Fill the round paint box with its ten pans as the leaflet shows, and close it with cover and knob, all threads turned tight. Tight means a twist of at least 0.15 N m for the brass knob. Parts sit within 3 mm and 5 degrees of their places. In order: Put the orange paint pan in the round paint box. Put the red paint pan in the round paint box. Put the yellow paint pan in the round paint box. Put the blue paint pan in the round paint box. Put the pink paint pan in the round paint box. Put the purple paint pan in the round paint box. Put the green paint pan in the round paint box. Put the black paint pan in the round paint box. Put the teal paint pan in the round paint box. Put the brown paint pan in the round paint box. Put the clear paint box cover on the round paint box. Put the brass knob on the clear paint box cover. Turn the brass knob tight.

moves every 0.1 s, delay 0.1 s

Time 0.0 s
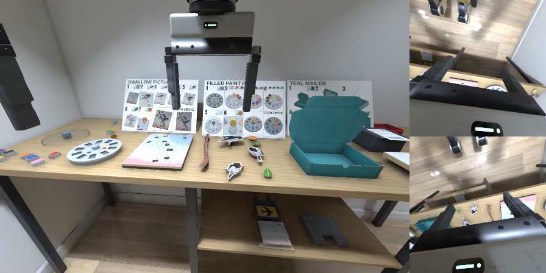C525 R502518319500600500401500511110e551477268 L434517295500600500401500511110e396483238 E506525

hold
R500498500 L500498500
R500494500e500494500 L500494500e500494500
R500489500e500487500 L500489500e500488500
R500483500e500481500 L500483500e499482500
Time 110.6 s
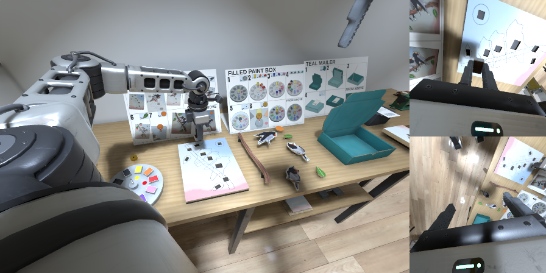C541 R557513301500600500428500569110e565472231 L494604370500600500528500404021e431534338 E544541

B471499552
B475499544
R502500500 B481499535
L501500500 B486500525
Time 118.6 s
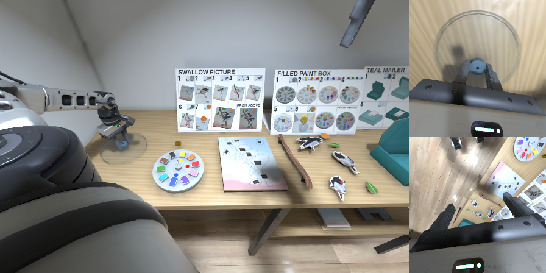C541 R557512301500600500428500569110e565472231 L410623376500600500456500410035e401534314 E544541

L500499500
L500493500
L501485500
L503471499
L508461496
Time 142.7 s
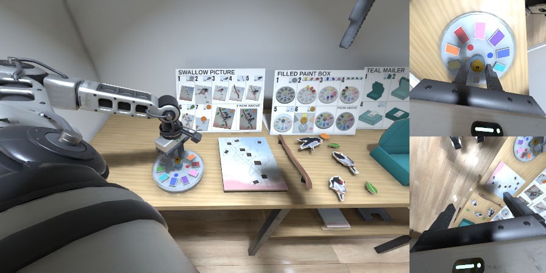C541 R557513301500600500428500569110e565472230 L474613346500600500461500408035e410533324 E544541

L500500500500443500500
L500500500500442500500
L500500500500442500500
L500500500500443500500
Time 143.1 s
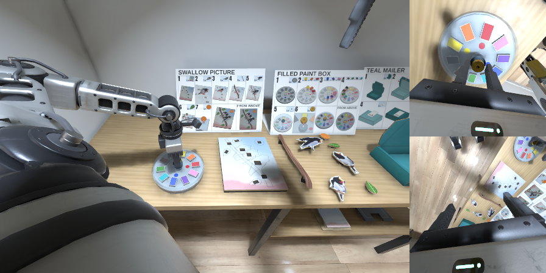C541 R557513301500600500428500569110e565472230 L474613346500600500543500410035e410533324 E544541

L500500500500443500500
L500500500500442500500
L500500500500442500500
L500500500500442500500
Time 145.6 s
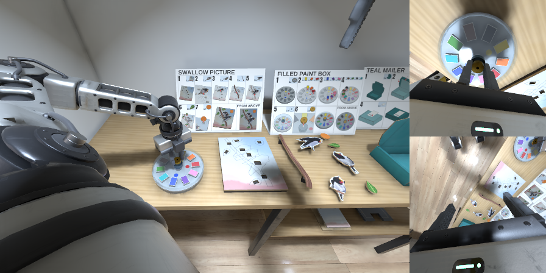C541 R557513301500600500428500569110e565472230 L474613346500600500591500542025e410532324 E544541

L500501499500558501500
L499501499500557501500
L499501499500557500500
L499501499500558500500
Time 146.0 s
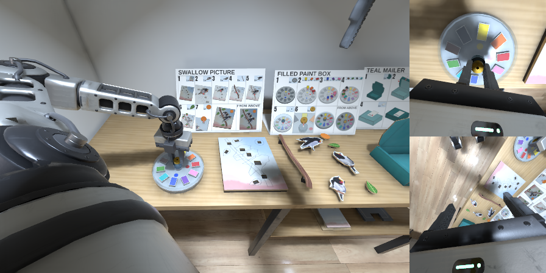C541 R557513301500600500428500569110e565472230 L474613346500600500592500460025e410533324 E544541

L499501499500558500500
L499501499500558501500
L499501499500557501500
L498501499500557500500
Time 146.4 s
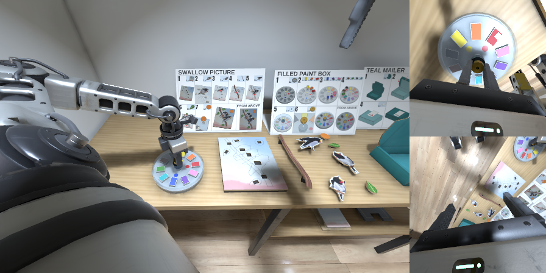C541 R557513301500600500428500569110e565472230 L475613346500600500531500405025e410533324 E544541

L498501500500558500500
L498501500500558501500
L498501500500557501500
L498501500500557501500
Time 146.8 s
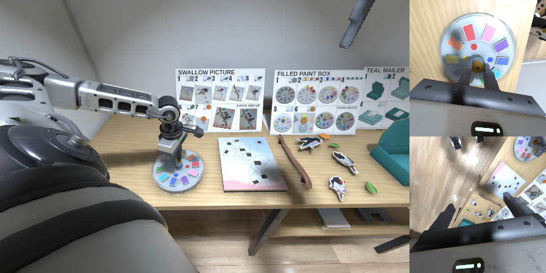C541 R557513301500600500428500569110e565472231 L475613346501600500449500414025e410533324 E544541

L498501501500558501500
L499501501500558500500
L499501501500557500500
L499501501500557500500
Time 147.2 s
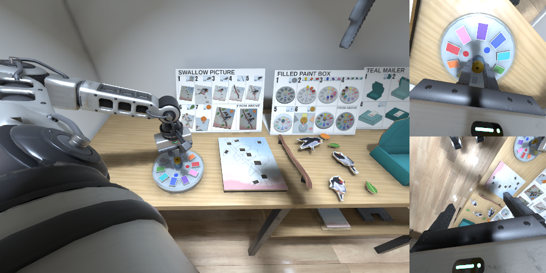C541 R557513301500600500428500569110e565472231 L474613346500600500402500481025e410533325 E544541

L499501501501558500500
L499501501501558500500
L500501501500558500500
L500501501500554500500
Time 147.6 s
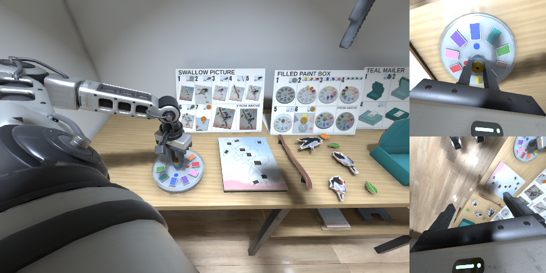C541 R557513301500600500428500569110e565472231 L474613346500600500421500561025e410532324 E544541

L500501501500534500500
hold
L500501500500502500500
hold
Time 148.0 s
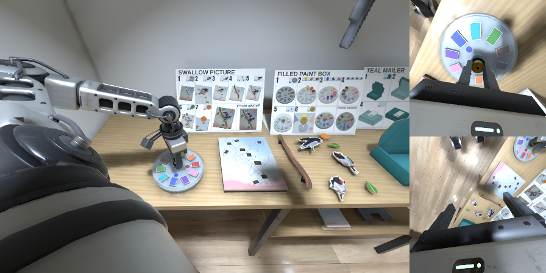C541 R557513301500600500428500569110e565472231 L474613346500600500451500587025e410533325 E544541

hold
L500501500500499500510
hold
hold
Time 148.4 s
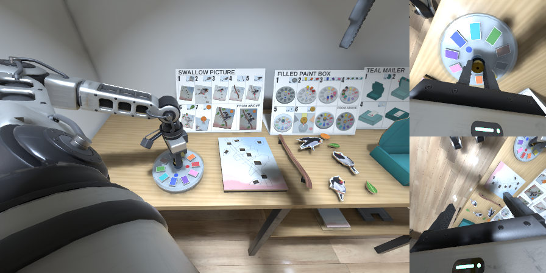C541 R557513301500600500428500569110e565472231 L474613346500600500452500588035e410533324 E544541

hold
L501500501500496500500
L501499501500477500500
L500498500501455500500
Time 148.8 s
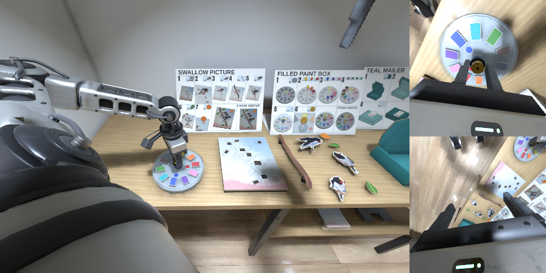C541 R557513301500600500428500569110e565472230 L474614346500600499446500584035e411533325 E544541

L499499500500444500500
L500500500500443500500
L500500500500443500500
L500500499500443500500
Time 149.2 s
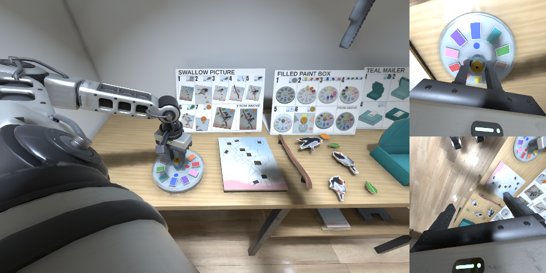C541 R557513301500600500428500569110e565472230 L474613346500600500402500521035e410532324 E544541

L500500500500442500500
L500500500500442500500
L500500500500442500500
L500500500500443500500
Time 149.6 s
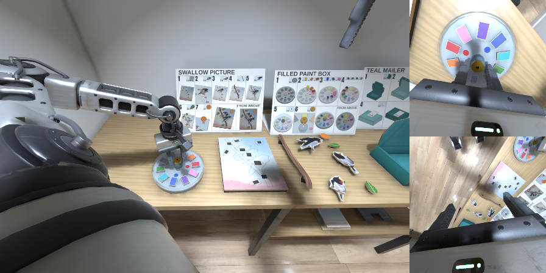C541 R557513301500600500428500569110e565472230 L474613346500600500420500440035e410532324 E544541

L500500500500443500500
L500500500500442500500
L500500500500442500500
L500500500500443500500
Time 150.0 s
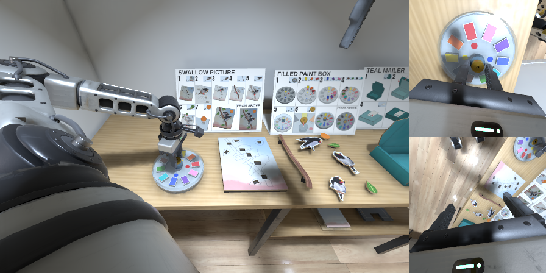C541 R557513301500600500428500569110e565472230 L474613346500600500492500400035e410532324 E544541

L500500500500443500500
L500500500500442500500
L500500500500442500500
L500500500500442500500
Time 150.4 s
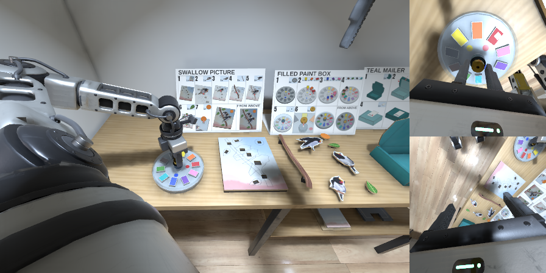C541 R557513301500600500428500569110e565472230 L474613346500600500569500428035e410532324 E544541

L500500500500443500500
L500500500500443500500
L500500500500443500500
L500500500500442501500
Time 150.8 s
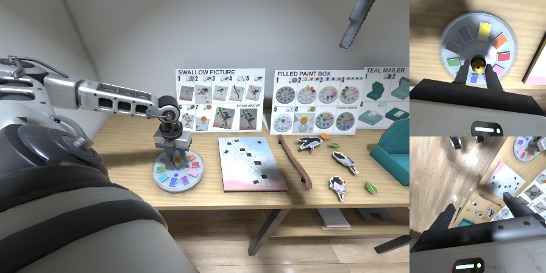C541 R557513301500600500428500569110e565472230 L474613346500600500600500504035e410532324 E544541

L500500500500442501500
L500500500500442500500
L500500500500443500500
L500500500500447500500
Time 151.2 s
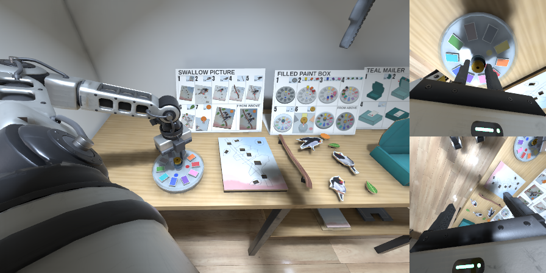C541 R557513301500600500428500569110e565472230 L474613346500600500563500577035e410532324 E544541

L500501500500466500500
L500500500500487500500
hold
hold
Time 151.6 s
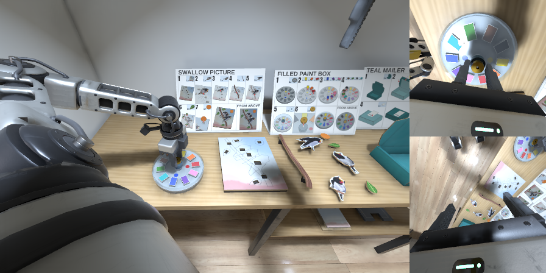C541 R557513301500600500428500569110e565472230 L474613346500600500527500596035e410532324 E544541

L500500500500500500485
hold
hold
hold
